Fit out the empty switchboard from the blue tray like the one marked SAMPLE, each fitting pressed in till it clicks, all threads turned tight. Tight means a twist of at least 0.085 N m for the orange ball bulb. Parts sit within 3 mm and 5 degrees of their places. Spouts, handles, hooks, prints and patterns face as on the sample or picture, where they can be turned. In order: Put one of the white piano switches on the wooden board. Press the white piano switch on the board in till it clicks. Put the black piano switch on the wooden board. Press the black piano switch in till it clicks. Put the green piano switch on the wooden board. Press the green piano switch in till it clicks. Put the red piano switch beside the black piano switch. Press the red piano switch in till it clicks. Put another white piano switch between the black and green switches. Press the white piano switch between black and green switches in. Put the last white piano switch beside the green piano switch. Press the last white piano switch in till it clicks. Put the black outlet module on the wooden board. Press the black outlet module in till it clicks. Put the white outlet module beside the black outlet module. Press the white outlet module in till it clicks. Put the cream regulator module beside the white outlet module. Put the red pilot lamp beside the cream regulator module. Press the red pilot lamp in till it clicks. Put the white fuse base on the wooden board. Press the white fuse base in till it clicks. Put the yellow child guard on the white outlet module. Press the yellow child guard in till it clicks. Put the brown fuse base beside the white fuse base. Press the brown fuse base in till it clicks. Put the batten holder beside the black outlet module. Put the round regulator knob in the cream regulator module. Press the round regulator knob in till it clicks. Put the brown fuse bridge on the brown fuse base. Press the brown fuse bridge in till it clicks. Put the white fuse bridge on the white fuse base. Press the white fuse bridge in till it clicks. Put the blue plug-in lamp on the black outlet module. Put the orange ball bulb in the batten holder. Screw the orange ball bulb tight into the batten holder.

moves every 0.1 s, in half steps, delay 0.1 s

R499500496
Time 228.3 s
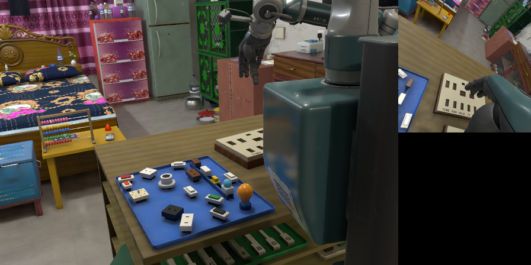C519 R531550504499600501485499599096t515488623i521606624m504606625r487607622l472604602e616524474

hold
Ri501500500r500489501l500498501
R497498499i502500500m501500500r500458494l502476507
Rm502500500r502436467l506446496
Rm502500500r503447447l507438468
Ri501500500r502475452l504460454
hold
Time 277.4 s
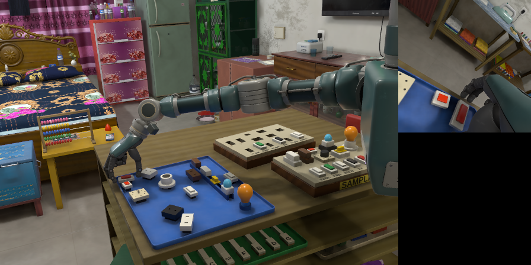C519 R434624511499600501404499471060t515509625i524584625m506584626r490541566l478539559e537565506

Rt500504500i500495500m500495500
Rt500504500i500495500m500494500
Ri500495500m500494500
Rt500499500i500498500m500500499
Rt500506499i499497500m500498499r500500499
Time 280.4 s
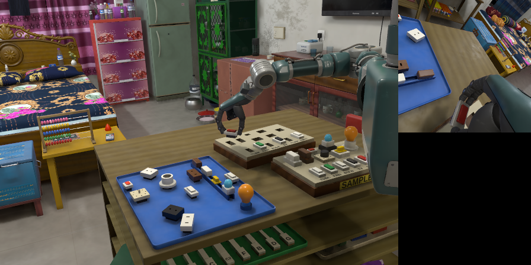C519 R523603543498600501415498553043t515517624i524575625m506575625r490543556l478542551e628551533

R609502537500528500500
R609502537500528500500
R609506537499526498500
R607512538499526498500
R603518537500528500500
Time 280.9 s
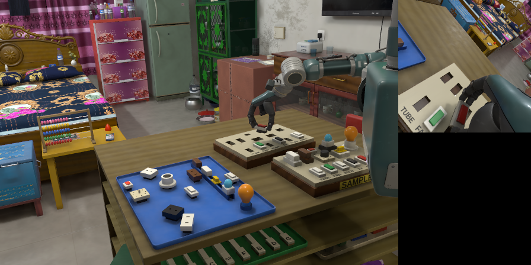C519 R551603553498600501430498572043t515517624i524575625m506575625r490543556l478542551e651551521

R595526534500528500500
R577530525500528500500
R550534516500528500500t501518497i500491499m499491497r500501500
R526532508500524500500
R510520503
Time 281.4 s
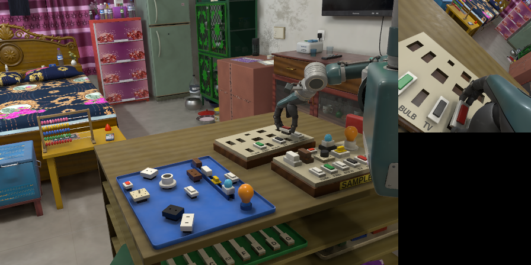C519 R572610560498600501450498586043t515517624i524575625m506575625r490543556l478542551e663550510

R503508501
R499502498
hold
hold
Re501544497
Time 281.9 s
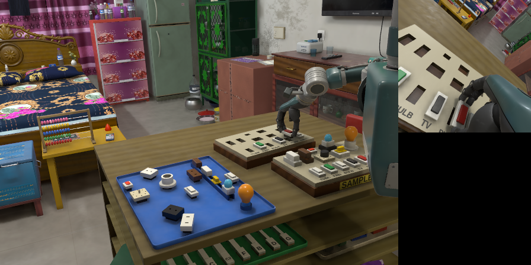C519 R574613561498600501455498589043t515517624i524575626m506575625r490543556l478542551e663550511

Re501542497
Re501542497
R497498499
R496500499
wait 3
R501504497500502500500
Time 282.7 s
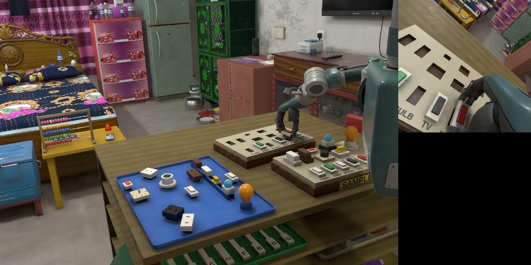C519 R573613561498600501455499589043t515517624i524575626m506575625r490543556l478542551e663550511

R501510497
R501514497
R499516498
R499516498
R499514498
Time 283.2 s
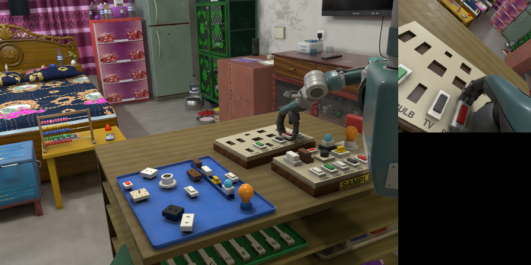C519 R573616561498600500455499589043t515517624i524575626m506575625r490543556l478542551e662550511

hold
hold
R499502498
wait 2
R499498498t501509499i499495499m500496499
R499496498t500499500i500499500m500499500
Ri500501500m500501500
